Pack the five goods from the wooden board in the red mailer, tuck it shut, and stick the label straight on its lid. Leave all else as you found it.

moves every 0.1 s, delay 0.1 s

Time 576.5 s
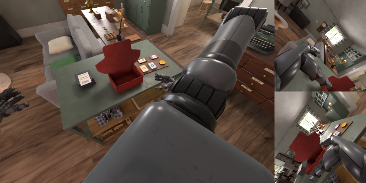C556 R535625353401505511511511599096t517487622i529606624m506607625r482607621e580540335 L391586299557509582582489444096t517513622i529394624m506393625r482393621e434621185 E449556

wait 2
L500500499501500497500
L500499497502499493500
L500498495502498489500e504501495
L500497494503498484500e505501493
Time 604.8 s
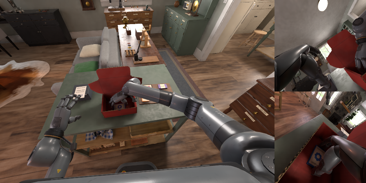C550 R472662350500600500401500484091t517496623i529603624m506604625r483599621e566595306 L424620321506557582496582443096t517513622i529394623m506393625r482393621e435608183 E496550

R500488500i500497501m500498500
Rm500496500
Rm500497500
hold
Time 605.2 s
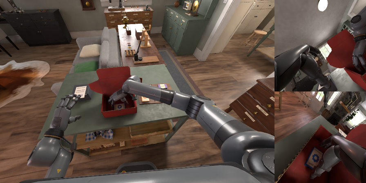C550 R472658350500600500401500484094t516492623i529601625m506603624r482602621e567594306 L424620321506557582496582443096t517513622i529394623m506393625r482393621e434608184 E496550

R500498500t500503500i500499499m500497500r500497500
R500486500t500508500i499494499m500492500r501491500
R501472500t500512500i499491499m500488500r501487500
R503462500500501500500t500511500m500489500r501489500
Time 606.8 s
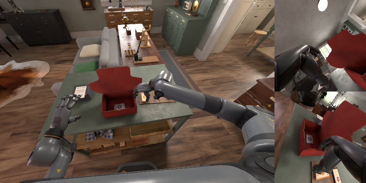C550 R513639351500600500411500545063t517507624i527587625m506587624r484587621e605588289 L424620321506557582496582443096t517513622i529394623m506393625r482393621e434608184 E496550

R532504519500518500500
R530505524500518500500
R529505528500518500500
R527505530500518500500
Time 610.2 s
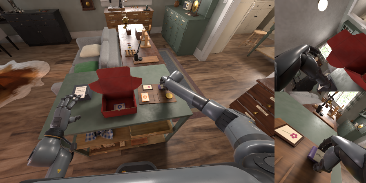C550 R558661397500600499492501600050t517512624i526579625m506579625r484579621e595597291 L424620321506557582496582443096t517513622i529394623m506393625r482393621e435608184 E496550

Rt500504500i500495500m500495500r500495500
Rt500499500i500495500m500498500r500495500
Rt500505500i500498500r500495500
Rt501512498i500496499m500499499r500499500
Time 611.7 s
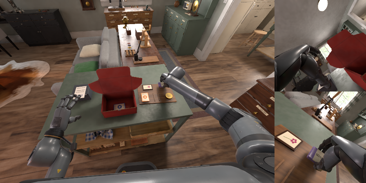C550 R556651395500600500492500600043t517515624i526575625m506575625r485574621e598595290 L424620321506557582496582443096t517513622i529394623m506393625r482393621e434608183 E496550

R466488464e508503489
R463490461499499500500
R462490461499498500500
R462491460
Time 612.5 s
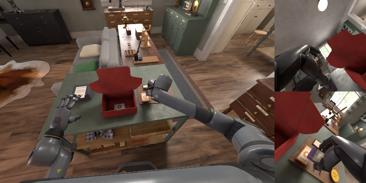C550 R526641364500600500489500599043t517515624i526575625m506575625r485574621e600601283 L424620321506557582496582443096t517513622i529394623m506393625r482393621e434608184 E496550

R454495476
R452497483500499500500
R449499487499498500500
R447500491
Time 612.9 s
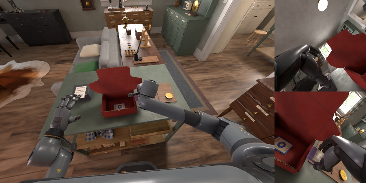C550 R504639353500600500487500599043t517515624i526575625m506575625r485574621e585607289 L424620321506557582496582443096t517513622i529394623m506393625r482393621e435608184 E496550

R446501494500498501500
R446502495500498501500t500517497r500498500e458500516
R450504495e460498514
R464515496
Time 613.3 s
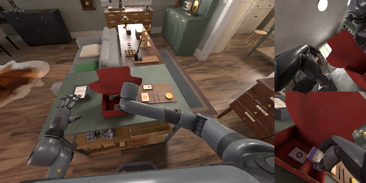C550 R483639350500600500485500599043t517515624i526575625m506575625r485574621e571608294 L424620321506557582496582443096t517513622i529394623m506393625r482393621e435608183 E496550

R479529498
R492540499
R499543499
R501534500
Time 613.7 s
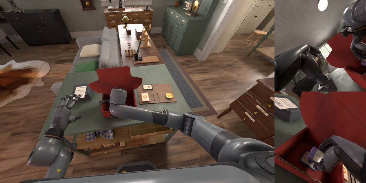C550 R472650349501600500485500599043t516515624i526575624m506575625r485575621e562609294 L424619321506557582496582443096t517513622i529394623m506393625r482393621e435608183 E496550

R501523500
R501511500
hold
hold
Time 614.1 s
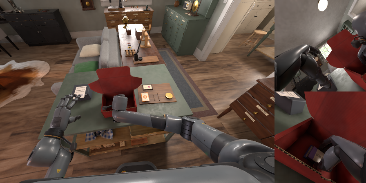C550 R473661349500600500484500599043t516515624i526575624m506575625r485575621e561612291 L424619321506557582496582443096t517513622i529394623m506393625r482393621e435608183 E496550

hold
Rt501513498i500494499m500496499r500498500
R500499500t500504500i500498500m500499500r500499500
Rt500499500i500501500m500501500r500501500e501497503
R500499500t500499500i500501500m500501500r500502500
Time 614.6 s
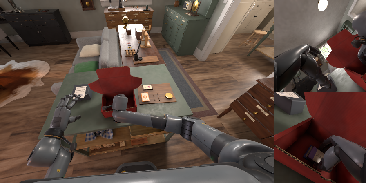C550 R473661349500600500485500599045t516514624i526575625m506575625r485575621e561612291 L424619321506557582496582443096t517513622i529394623m506393625r482393621e434608183 E496550

R500499500t500499500i500502500m500502500r500502500
R500498500t500498500i500502500m500503500r500503500
R500493500t500495500i501506500m500506500r499507500
R500486500t501496500m500506500
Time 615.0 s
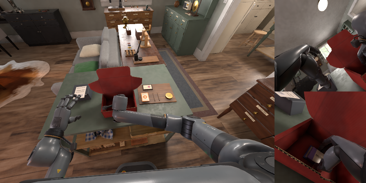C550 R473660349500600500484500599049t516512624i526577625m506578625r485578621e562611292 L424620321506557582496582443096t517513622i529394623m506393625r482393621e435608183 E496550

R501470500t501499500
R501459500
R500470500i500501500
hold
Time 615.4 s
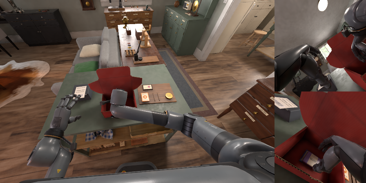C550 R473647349500600500484500599057t517510624i527582625m506583625r484583621e562609294 L424619321506557582496582443096t517513622i529394623m506393625r482393621e434608184 E496550

hold
R500500500
R501498499t500497500i500503500m500503500r500503500
R503488500t500492500i501509500m500509500r499508500
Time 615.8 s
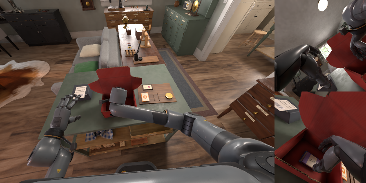C550 R473646349500600500485500599057t517510624i527583625m506583625r484583621e562609294 L424619321506557582496582443096t517513622i529394623m506393625r482393621e435608183 E496550

R509479500t500487500i501514500m500514500r499513500e507494505
R526481500t500484499i502516500m500516500r499516500e523496501
R544491501500501500500t500486498i501512499m500514499r499511500e538500492
R555497501500502500500i501507499m500508500r499509500e545501485
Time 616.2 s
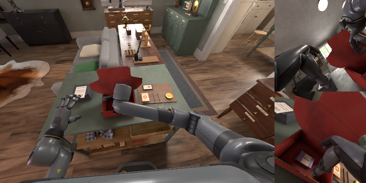C550 R481639349500600500485500599089t517495623i528600625m506600625r483599622e567607295 L424620321506557582496582443096t517513622i529394623m506393625r482393621e435608183 E496550

R557498501m500504500e546498482
R556499500500502499500e545495480
R554500501e543492479
R550501505500502499500e538491480
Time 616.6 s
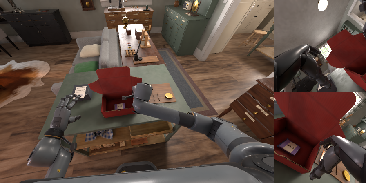C550 R504638349500600500487500599096t517489622i529605624m506606625r482606621e586607287 L424620321506557582496582443096t517513622i529394623m506393625r482393621e434608184 E496550

R544503510e530490484
R532507519500502500500
R519511528
R505517536499502500500
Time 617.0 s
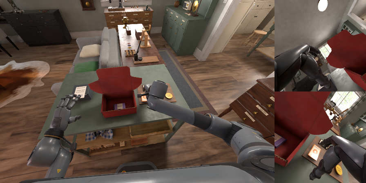C550 R521641356500600500490500599096t517489622i529605624m506606625r482606621e599603281 L424619321506557582496582443096t517513622i529394623m506393625r482393621e434608184 E496550

R494522538
R493529527500501500500
R496531513
R499520503
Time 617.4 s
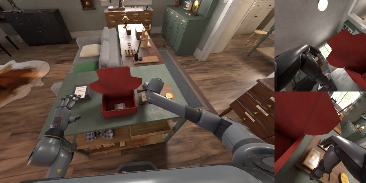C550 R521651368500600499491501600096t517489622i529605624m506606625r482606621e593604285 L424620321506557582496582443096t517513622i529394623m506393625r482393621e435608183 E496550

R500507500
hold
hold
hold
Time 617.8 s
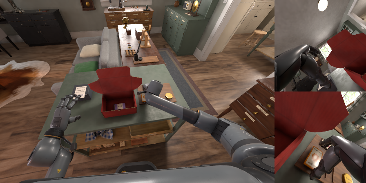C550 R520655369500600499491501600096t517489622i529605624m506606625r482606621e591606285 L424620321506557582496582443096t517513622i529394623m506393625r482393621e435608184 E496550

hold
hold
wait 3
R500505500
R500510500
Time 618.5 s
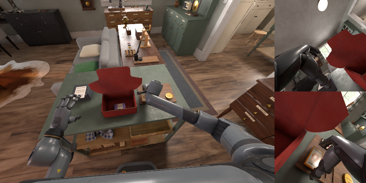C550 R520655369500600500491500600096t517489622i529605624m506606625r482606621e591606285 L424620321506557582496582443096t517513622i529394623m506393625r482393621e435608183 E496550

R500512500500501500500e498501500
R500511500e499501500
R500507501
hold
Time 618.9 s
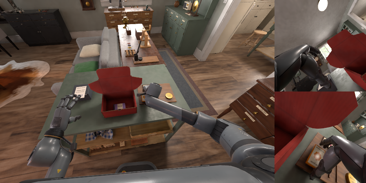C550 R520660369500600499492501600096t517489622i529605624m506606625r482606621e591606285 L424620321506557582496582443096t517513622i529394623m506393625r482393621e435608183 E496550

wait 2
R500501500t500509502i500497501m500497500r500498500
Rt500511502i500495501m500496500r500496500
Rt500509501m500496500
Rt500505500i500495500m500495500r500496499
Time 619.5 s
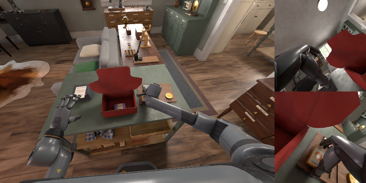C550 R520660369500600500492500600091t517495624i529602625m506603625r482604622e590607285 L424620321506557582496582443096t517513622i529394623m506393625r482393621e435608183 E496550

Rt500504500i500496500m500495500r500497499
Rt501500500i500501500m500495500r500496500
Rm500495500r501494500
Rt500507501i500496501m500499500r501494500
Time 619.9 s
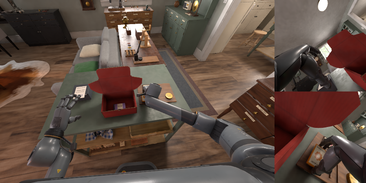C550 R520660369500600500492500600083t517499623i528599625m506598625r483599621e590607285 L424620321506557582496582443096t517513622i529394623m506393625r482393621e435608183 E496550

Rt500515501i499492501m500499500
Rt500520500i499489501m500497500
Rm500495500
Rt501516500m500494500
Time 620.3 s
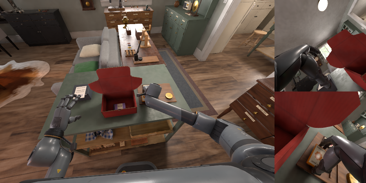C550 R520660369500600500492500600080t516502624i528598625m506599624r483593621e590607285 L424620321506557582496582443096t517513622i529394623m506393625r482393621e435608183 E496550

hold
hold
R501484499
R501470497500498500500
R501468492501494500500
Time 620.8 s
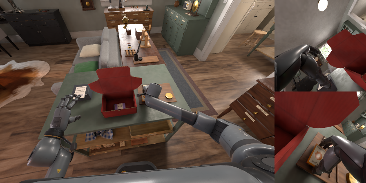C550 R520658369500600500492500600079t516502624i528598625m506599624r483593621e591606285 L424620321506557582496582443096t517513622i529394623m506393625r482393621e435608183 E496550

R503475486500490500500
R505481481500486499500
R505485478500484499500
R503487477500483500500
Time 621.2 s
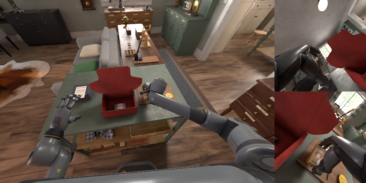C550 R522647364500600500479500598079t516502624i528598625m506599624r483593621e598602283 L424620321506557582496582443096t517513622i529394623m506393625r482393621e435608184 E496550

R501489478500482500500e521483493
R497491482500482500500e517483497
R492493486500482500500
R487495489500482500500
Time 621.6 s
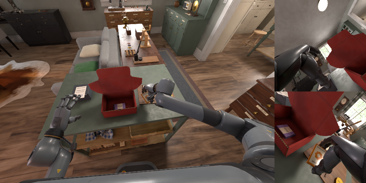C550 R521641354500600500451500587079t516502624i528598625m506599624r483593621e608594281 L424620321506557582496582443096t517513622i529394623m506393625r482393621e434608184 E496550

R484495492500482500500
R481496494500482500500
R478498496500483500500
R476499498500483501500
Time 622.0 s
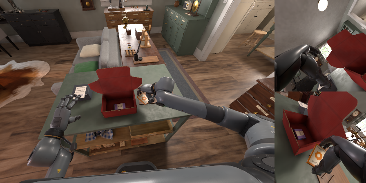C550 R515640351501600500431500573079t516502624i528598625m506599624r483593621e607592284 L424620321506557582496582443096t517513622i529394623m506393625r482393621e435608184 E496550

R474499499500482501500
R472499500500482500500
R472500501500483500500
R472500500500483500500
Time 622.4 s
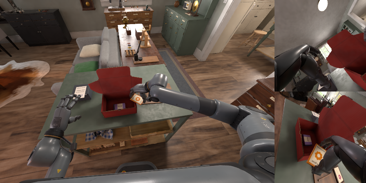C550 R504640350500600500415500552079t516502624i528598625m506599624r483593621e602590291 L424620321506557582496582443096t517513622i529394623m506393625r482393621e435608184 E496550

R472500500500482500500
R472500501500482500500
R472500501500483500500
R472500501501483501500
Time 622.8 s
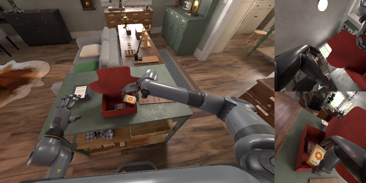C550 R491640351501600500403501524079t516502624i528598625m506599624r483593621e589588302 L424620321506557582496582443096t517513622i529394623m506393625r482393621e435608183 E496550

R472500501501482501500t502515501
R472501500500483500500
R473503500500484500500
R477509500501486500500
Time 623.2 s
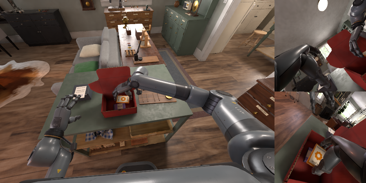C550 R480640351500600500400500501080t516502624i528598625m506598624r483593621e580587307 L424620321506557582496582443096t517513622i529394623m506393625r482393621e435608184 E496550

R483518500501489500500
R491531500500494500500
R497539501
R500533500
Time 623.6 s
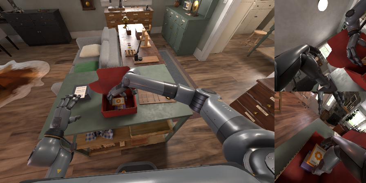C550 R472648351501600500401501484079t517502624i528598625m506598624r483593621e569589309 L424620321506557582496582443096t517513622i529394623m506393625r482393621e435608184 E496550

R501520500
R501509500
R500503500
hold
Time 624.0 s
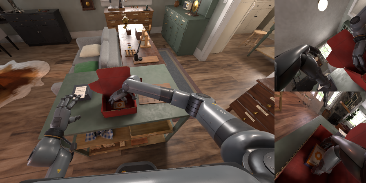C550 R472658351500600500401500484079t517502624i528598625m506598624r483593621e566593307 L424620321506557582496582443096t517513622i529394623m506393625r482393621e435608183 E496550

hold
Rt501512500i499492501m500496500
R500499500t500504500i500497500m500499500
R500498500t500499500i500501500m500501500r500501500
Rt500499500i500502500r500502500
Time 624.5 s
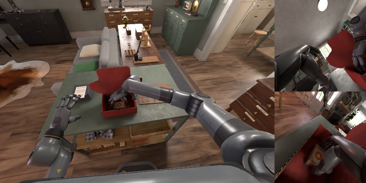C550 R472658351500600500401500484082t516500624i528598624m506599624r483593621e566592307 L424620321506557582496582443096t517513622i529394623m506393625r482393621e435608184 E496550

Rt500499500i500502500m500502500r500503500
R500498500t500498500i500502500m500503500r500503500
R501491500t500496500i500503500m500504500r500504500
R501484500t500495500m500502500r500505500
